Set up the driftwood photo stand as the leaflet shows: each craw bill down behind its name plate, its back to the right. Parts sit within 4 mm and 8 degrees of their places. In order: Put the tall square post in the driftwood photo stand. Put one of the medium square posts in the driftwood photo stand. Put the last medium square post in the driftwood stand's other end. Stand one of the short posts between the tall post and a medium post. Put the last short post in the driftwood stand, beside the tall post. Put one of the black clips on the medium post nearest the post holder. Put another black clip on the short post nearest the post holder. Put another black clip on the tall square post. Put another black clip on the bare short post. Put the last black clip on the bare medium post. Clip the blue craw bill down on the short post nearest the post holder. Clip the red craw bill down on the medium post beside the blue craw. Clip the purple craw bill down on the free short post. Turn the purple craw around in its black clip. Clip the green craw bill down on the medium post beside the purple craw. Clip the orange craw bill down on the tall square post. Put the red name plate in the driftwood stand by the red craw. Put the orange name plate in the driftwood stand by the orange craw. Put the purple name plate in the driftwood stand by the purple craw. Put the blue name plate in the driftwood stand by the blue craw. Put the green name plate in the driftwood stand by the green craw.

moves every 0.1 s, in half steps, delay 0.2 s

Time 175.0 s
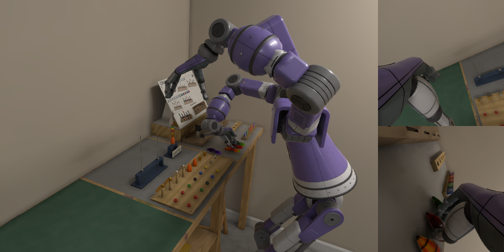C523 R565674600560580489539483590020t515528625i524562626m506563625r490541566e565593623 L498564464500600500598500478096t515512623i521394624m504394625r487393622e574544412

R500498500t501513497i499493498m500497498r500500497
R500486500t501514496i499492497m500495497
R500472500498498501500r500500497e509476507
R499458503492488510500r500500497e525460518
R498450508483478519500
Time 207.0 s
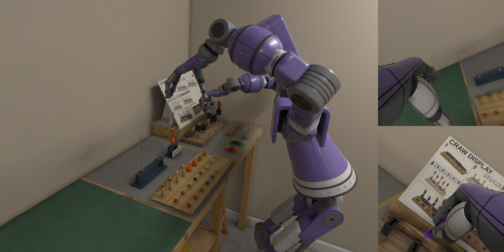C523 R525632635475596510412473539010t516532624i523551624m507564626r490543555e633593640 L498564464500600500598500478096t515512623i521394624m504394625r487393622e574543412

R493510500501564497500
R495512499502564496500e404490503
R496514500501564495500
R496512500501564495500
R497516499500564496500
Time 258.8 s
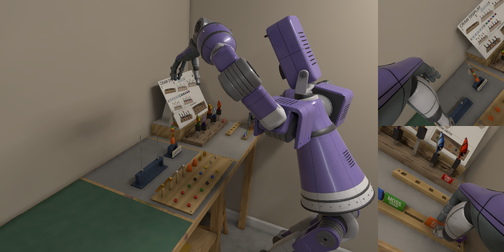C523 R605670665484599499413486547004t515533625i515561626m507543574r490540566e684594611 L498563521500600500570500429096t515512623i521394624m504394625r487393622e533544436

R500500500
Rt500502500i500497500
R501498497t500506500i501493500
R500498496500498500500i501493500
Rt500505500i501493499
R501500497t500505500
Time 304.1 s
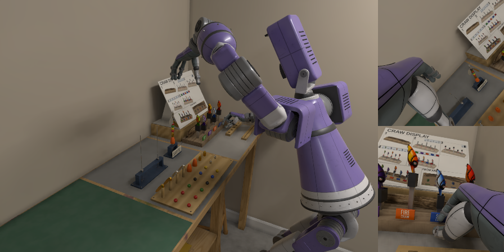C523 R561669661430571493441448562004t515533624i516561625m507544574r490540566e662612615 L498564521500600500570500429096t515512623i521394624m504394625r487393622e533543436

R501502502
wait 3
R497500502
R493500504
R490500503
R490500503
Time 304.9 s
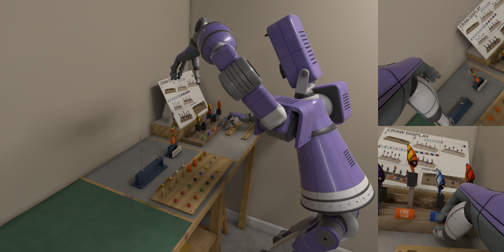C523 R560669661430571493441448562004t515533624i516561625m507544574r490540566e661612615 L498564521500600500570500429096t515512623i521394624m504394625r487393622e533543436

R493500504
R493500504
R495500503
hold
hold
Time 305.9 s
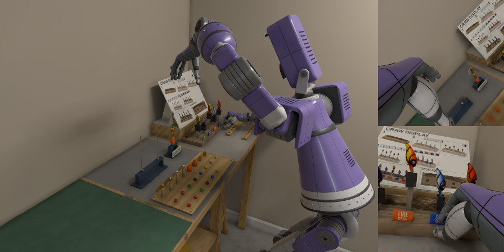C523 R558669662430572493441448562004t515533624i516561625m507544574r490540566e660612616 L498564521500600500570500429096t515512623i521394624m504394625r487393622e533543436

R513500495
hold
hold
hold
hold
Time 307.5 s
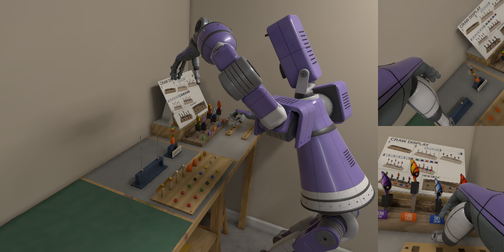C523 R571661655430572494441448562016t515525624i515569625m507544574r490540566e677608613 L498564521500600500570500429096t515512623i521394624m504394625r487393622e533543436

R537446452
R519454458
R504462463
R493472472e510486494 Le500500500
R484478477
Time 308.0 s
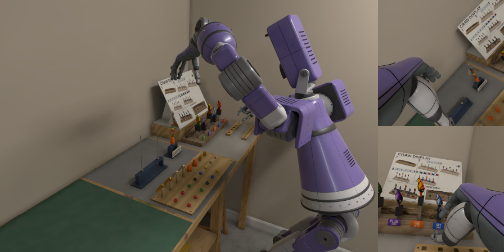C523 R583646644430572494441448562016t515525624i515569625m507544574r490540566e695601605 L498564521500600500570500429096t515512623i521394624m504394625r487393622e533543436

R486486480
R491470493
hold
hold
hold
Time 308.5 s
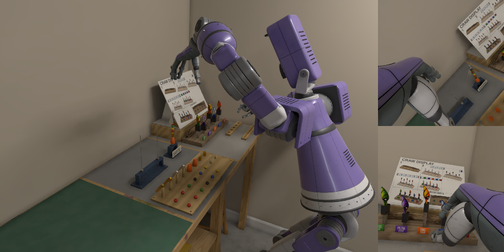C523 R581641639430571494441448562017t515525624i515569625m507544574r490540566e695598604 L498563521500600500570500429096t515512623i521394624m504394625r487393622e533543436

hold
hold
hold
hold
hold
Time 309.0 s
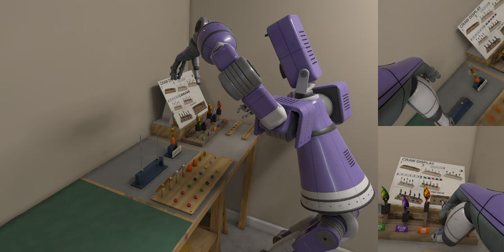C523 R581641639430571494441448562017t515525624i515569625m507544574r490540566e695598604 L498564521500600500570500429096t515512623i521394624m504394625r487393622e533543436

hold
hold
hold
hold
hold
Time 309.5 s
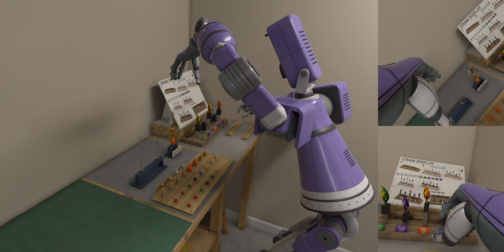C523 R581641639430571494441448562017t515525624i515569625m507544574r490540566e695598604 L498564521500600500570500429096t515512623i521394624m504394625r487393622e533543436

done
